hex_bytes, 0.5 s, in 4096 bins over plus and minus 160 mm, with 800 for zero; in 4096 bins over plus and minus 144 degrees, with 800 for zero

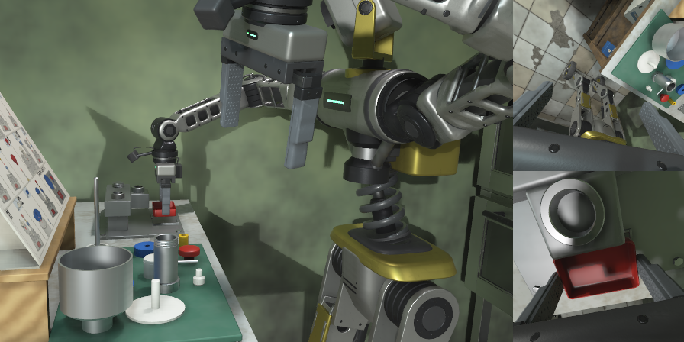R -238 365 1344, 0 100 0, -25 0 97, 89. L 7 65 544, -7 97 24, -59 -24 77, 110. Base. Camera 416, 1 19 98, 100 -4 0

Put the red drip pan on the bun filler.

7F58148FA8008008004A7800800800800800800000800800800
